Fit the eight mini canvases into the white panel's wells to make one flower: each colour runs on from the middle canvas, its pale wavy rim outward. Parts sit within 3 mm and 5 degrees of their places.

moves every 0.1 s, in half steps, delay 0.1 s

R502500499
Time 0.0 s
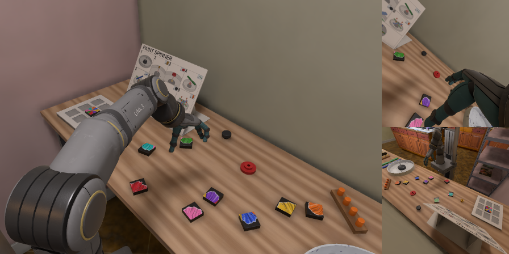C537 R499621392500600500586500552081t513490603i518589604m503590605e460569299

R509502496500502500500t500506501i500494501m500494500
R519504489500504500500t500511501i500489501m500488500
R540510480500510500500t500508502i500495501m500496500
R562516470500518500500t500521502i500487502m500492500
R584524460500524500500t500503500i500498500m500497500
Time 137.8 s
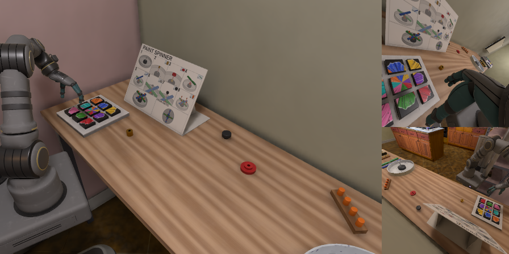C537 R385644489500600500594500466078t512494605i518584605m503584605e384578423

hold
hold
hold
hold
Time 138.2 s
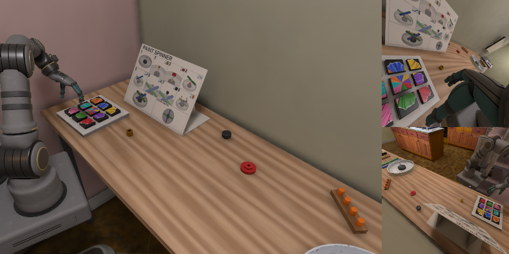C537 R385644489500600500594500466078t512494605i518584605m503584605e384578423

hold
hold
hold
hold
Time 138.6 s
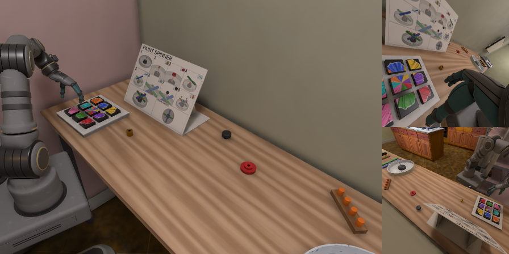C537 R385644489500600500594500466078t512494605i518584605m503584605e384578423

done
